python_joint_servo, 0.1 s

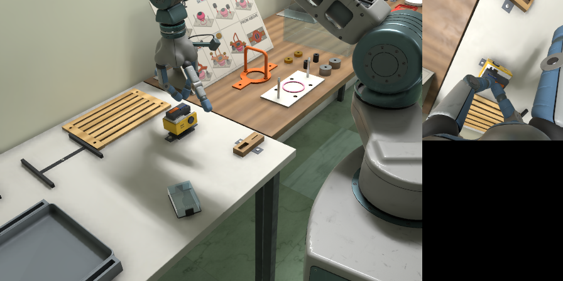R joints 62 -59 49 69 -1 63 -68, 621 -170 117, -2 1 -100, 41 91 0, 0, tips 0 -7 158, 124 0 138, 0 9 158, -124 0 139. Torso joints 582. Base. Camera 41 560 648, 45 -66 -60, -85 -53 -6
arm.servo_j([1.091, -1.038, 0.847, 1.212, -0.017, 1.102, -1.186])
arm.gripper.move(0.000)
arm.move_thumb(0.000, -0.007, 0.158)
arm.move_index(0.124, 0.000, 0.138)
arm.move_middle(0.000, 0.009, 0.158)
arm.move_ring(-0.124, 0.000, 0.139)
torso.move(0.582)
base.move(0.000, 0.000, 0.000)

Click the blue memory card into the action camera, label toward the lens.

arm.servo_j([1.112, -1.066, 0.839, 1.231, -0.008, 1.073, -1.405])
arm.move_thumb(0.000, -0.002, 0.156)
arm.move_index(0.119, 0.000, 0.142)
arm.move_middle(0.000, 0.003, 0.155)
arm.move_ring(-0.120, 0.000, 0.143)
